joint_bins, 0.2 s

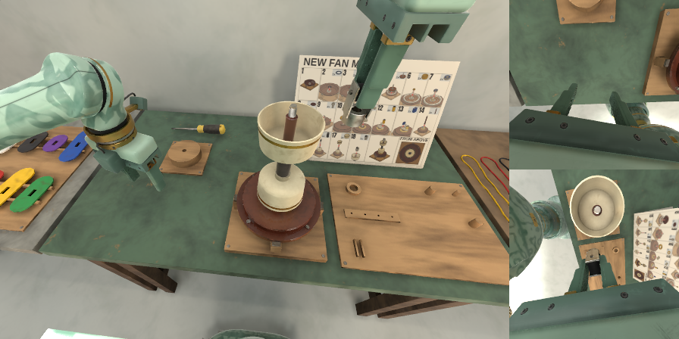R joints 137 29 -95 101 -96 120 -61, 416 -105 358, 0 0 -100, 100 5 0, 21. L joints 79 61 -64 125 131 -127 -89, 407 265 140, 0 0 -100, -27 -96 0, 60. Torso joints 289. Base. Head 6 50. Camera 163 8 494, 64 6 -77, 10 -100 0

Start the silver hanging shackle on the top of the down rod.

129 100 128 96 129 133 130 0 128 128 128 128 128 128 128 140 128 128 128 128 128 128
